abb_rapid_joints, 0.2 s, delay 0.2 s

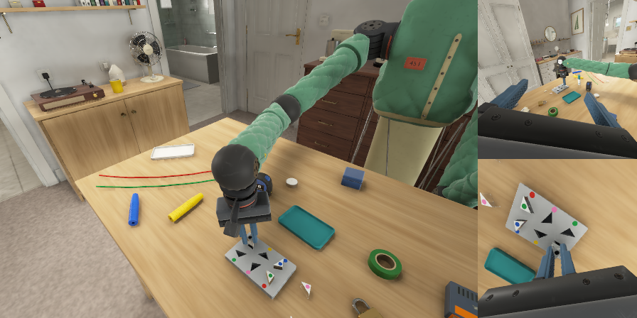R joints 67 15 -45 51 -125 104 -18, 1025 -168 40, -8 9 -99, 66 -74 -12, 13. L joints 23 -2 15 142 52 -90 140, 639 201 318, 76 -65 -7, -62 -69 -37, 110. Torso joints 591. Camera 1304 54 498, -63 -55 -55, -65 76 -3
T_ROB_R: MoveAbsJ [66.9,14.6,-45.4,51.3,-125.5,104.0,-17.6], vmax, fine, tool0;
T_ROB_R: g_MoveTo 12.7;
T_ROB_L: MoveAbsJ [22.7,-2.3,15.5,141.9,52.0,-90.0,139.7], vmax, fine, tool0;
T_ROB_L: g_MoveTo 110.0;
Set_torso [590.6];

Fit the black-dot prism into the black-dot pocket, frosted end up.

T_ROB_R: MoveAbsJ [66.6,14.7,-45.5,51.3,-125.5,103.7,-17.8], vmax, fine, tool0;
T_ROB_R: g_MoveTo 0.0;
